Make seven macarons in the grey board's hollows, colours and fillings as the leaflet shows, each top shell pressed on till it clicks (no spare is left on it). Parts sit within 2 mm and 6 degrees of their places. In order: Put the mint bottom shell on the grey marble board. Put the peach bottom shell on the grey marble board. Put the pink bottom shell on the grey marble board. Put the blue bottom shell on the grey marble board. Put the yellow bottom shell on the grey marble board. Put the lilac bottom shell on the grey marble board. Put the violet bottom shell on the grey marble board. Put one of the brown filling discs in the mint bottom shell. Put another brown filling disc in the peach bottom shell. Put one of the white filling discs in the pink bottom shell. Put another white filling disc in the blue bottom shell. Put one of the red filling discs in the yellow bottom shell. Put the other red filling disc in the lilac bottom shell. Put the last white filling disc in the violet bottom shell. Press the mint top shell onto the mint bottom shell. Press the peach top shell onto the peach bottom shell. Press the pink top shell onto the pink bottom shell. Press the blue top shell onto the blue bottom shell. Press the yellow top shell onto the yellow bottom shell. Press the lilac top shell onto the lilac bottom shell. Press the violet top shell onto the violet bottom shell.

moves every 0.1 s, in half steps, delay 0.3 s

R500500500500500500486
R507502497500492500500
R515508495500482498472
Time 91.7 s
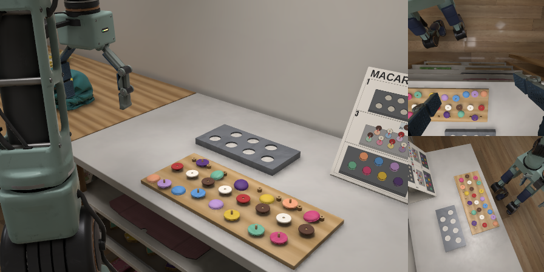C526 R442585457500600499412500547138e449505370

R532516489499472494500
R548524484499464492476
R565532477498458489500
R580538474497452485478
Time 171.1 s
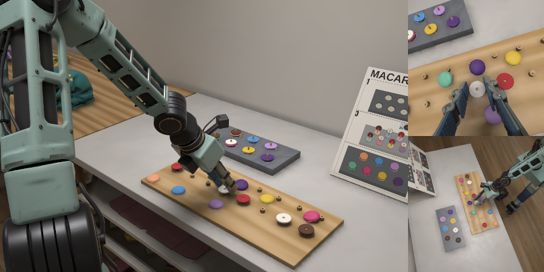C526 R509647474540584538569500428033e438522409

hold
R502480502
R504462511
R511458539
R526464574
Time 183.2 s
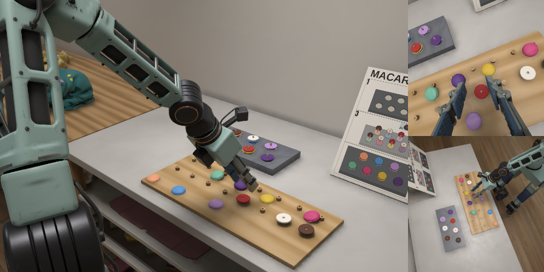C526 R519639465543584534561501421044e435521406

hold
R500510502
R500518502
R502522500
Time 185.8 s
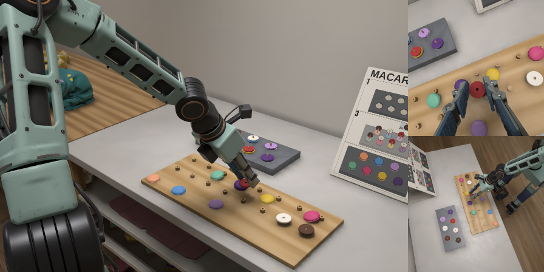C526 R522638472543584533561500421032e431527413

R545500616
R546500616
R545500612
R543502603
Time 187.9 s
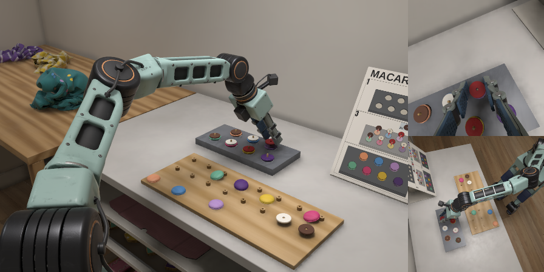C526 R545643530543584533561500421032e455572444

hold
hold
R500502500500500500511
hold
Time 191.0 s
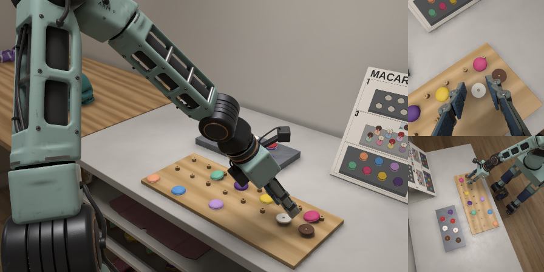C526 R540641444550584523541500409043e446520407

R502510502
R502518502
R502522502e529496497
R500520500e522502502
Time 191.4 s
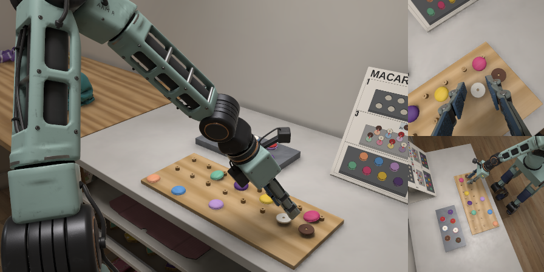C526 R540641444550584522541500409043e446521408

R500516500e506506509
R500508500e494510513
Re492506509
R500500500
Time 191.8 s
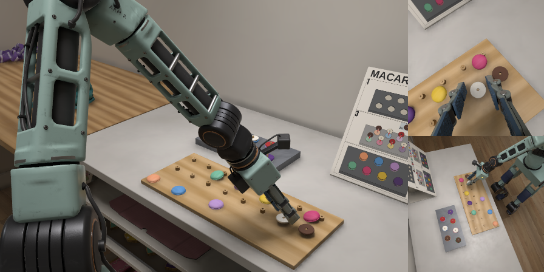C526 R540645444550584522541500409043e451521408

hold
R500500500500500500481
R500500500
hold
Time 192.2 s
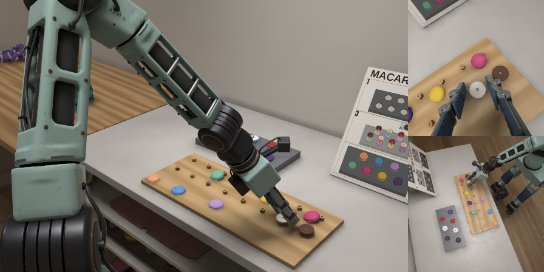C526 R540647444550584522541500409043e450522410

hold
hold
hold
hold
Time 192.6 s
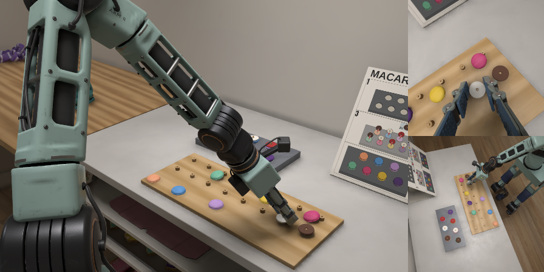C526 R540647444550584522541500409032e450522410

R500500500500500500504
hold
hold
hold
hold
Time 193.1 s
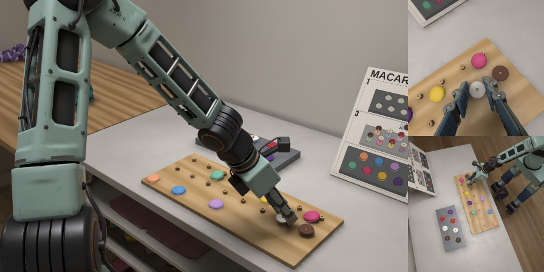C526 R540647444550584522541500409031e450522410

R499482504
R499464508
R500458536
R500462581
R502474616
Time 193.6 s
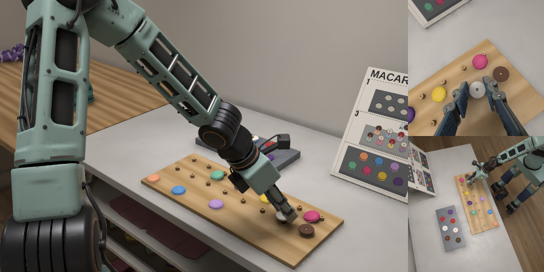C526 R540644445549584523541500409031e449521409

R501488632
R502498638
R502498640
R500500640
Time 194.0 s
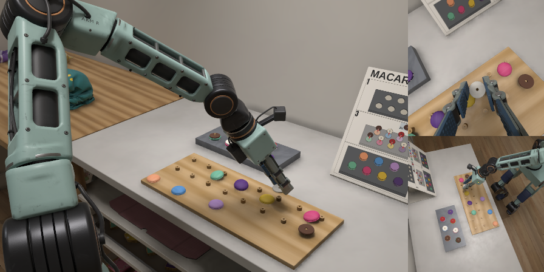C526 R540637464549584521541499409031e435532420

R500500636
R501504622
R502508604
R502516569
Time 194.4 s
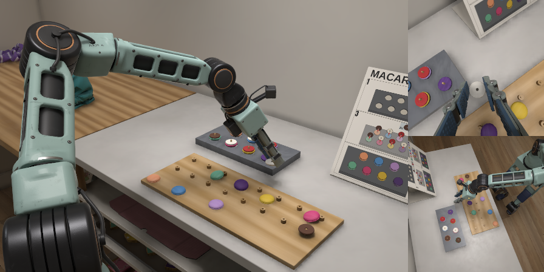C526 R540637494550584521541498409031e432553434

R503526531
R503522509
hold
hold
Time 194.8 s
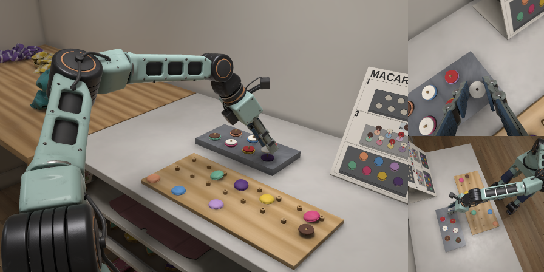C526 R540640513550584521541499409031e438566441

hold
hold
R502500500
R502502500
R502506500
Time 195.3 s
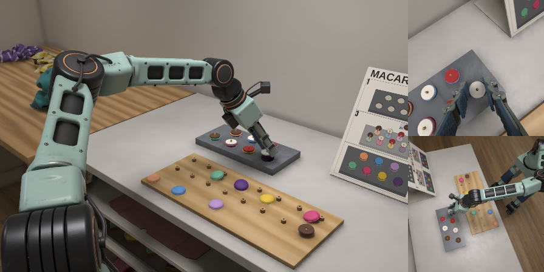C526 R540642513550584522541500409031e439567442

R502510500
R502510500
R500510500
R500510500
hold
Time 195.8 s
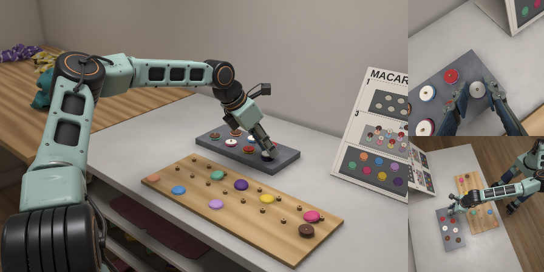C526 R540643513550584522541500409031e439568442

hold
R500502500500500500512
hold
hold
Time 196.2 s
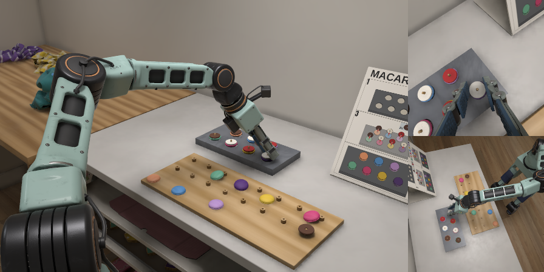C526 R540645513550584523541500409031e439569442

R500502500
hold
hold
R494478497
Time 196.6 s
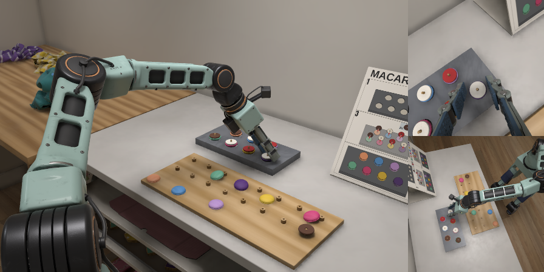C526 R540645513550584523541500409044e439569442

R481458491500500498500
R444456470503498496500
R409470451503498492500
R385484439504498491500
R381498438501498492500
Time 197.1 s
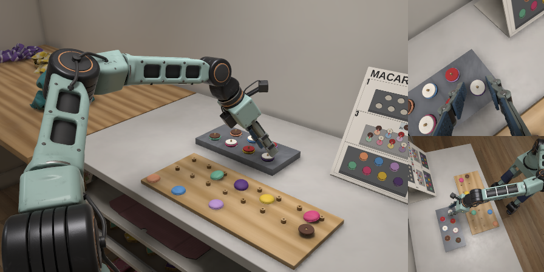C526 R537639512551583523541500409044e437566441

R398508443501498494500
R421512455499498494500
R450520473499500496500
R476526488
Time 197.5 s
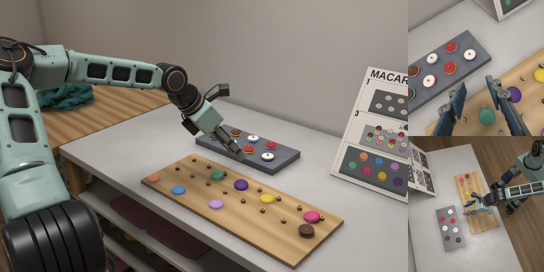C526 R513637499554579527544501410044e412557429

R495520495
hold
hold
R500512502
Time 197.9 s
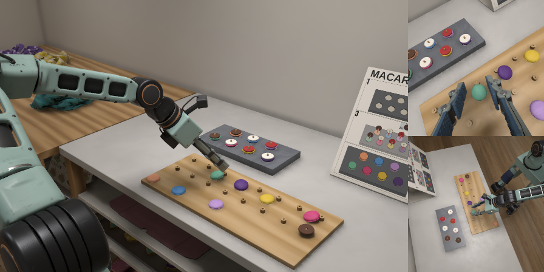C526 R504641493557578528544500410044e400558422

R500524502
R502526502
R500524500
R500518500
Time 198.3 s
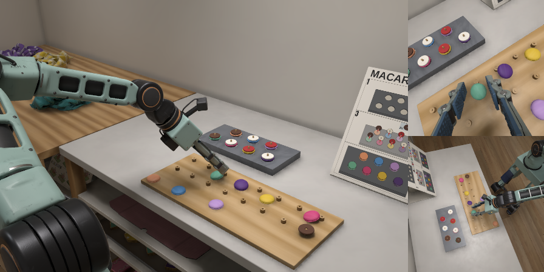C526 R504643493556578527544500410044e400558422

R500510500
R500504500
hold
hold
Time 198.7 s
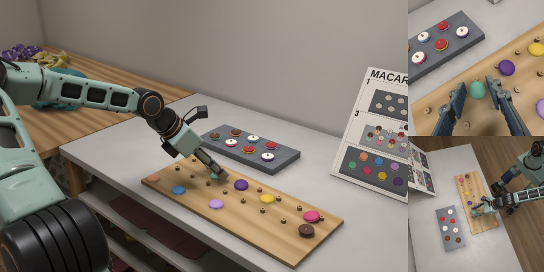C526 R504647494557578527544500410044e401561424

R500500500500500500489
hold
hold
hold
hold
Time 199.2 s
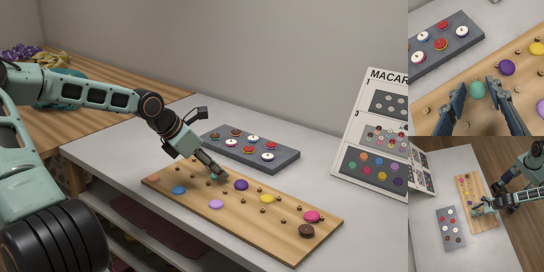C526 R504648494556578527544500410043e401561424

hold
R500482502500496500500
R501462508498492502500
R502450535495484505500
R502452569492476509500
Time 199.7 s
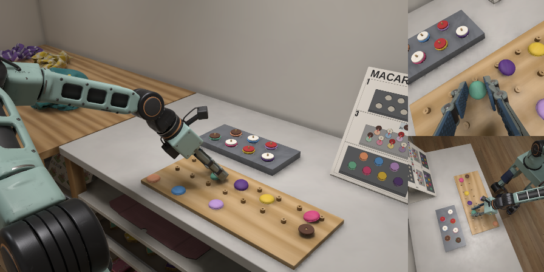C526 R504647494556578527544499410035e401561424

R503466598490470510500
R504482616490466510500
R503494622492464513500
R503498622492464513500
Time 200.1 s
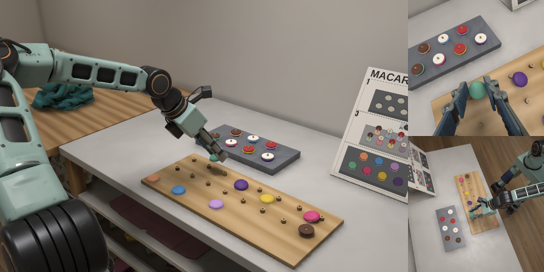C526 R504637504549582531557498418035e407554425

R504500616494466511500
R501504608494468511500
R500508591496472509500
R502516571497478508500
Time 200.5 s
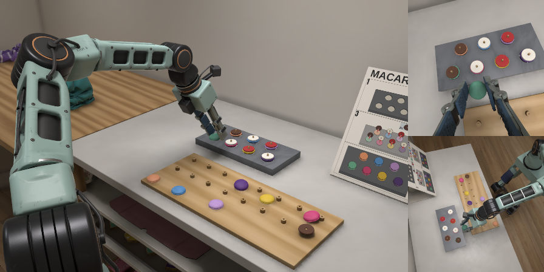C526 R505636530533588534576497435035e427558436

R501524541499486506500
R499528516
R497518504
hold
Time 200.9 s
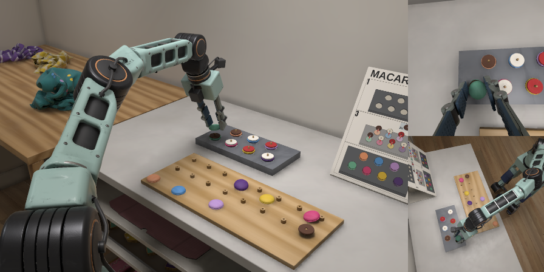C526 R505639548522592534586498450035e451571444

hold
R500506500
R498510502
R500510502
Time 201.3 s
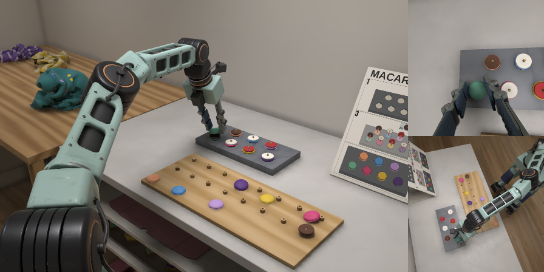C526 R505642548520591535587500451035e453574444

R500508500
R502508498
hold
R500502498
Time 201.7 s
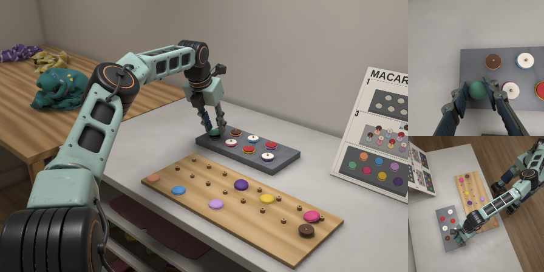C526 R505643549520591535587500451035e453575444

hold
hold
hold
hold
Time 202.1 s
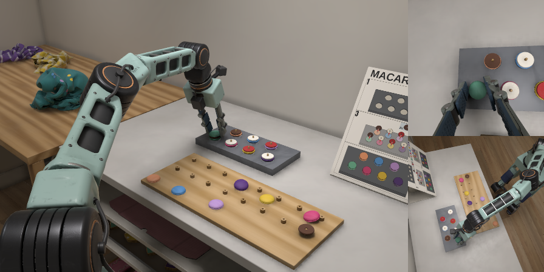C526 R505644548520591535587500451035e453575444

R502500500500500500507
hold
hold
hold
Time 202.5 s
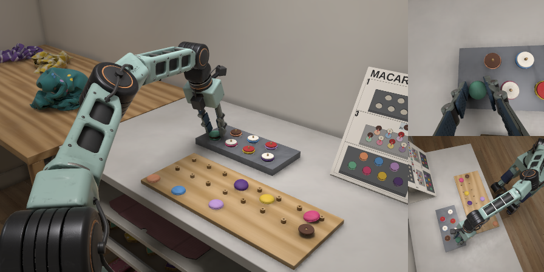C526 R505644548520591535587500451035e453574444

R498494500
R498484500
R500480500
R500484498
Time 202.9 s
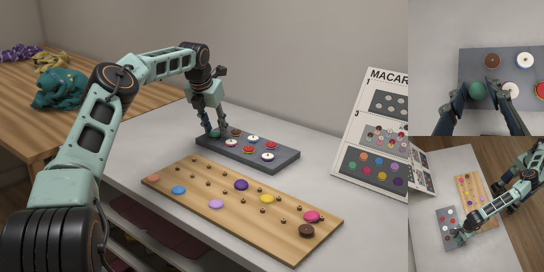C526 R505644548520591535587500451042e453575444

R500490498
hold
hold
R500502500500500500471
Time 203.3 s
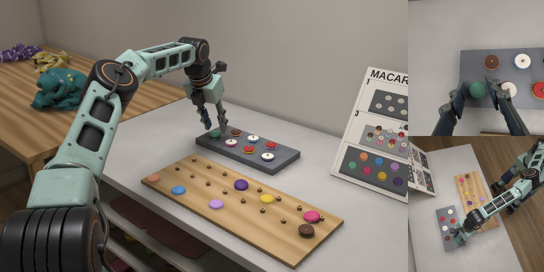C526 R505641548520591535587500451042e453573444

hold
R500500500
hold
hold
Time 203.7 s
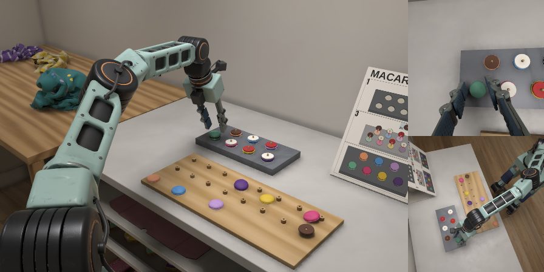C526 R505640548520591535587500451036e453573444

hold
R500502500
R500508500
R500518500
R498524498
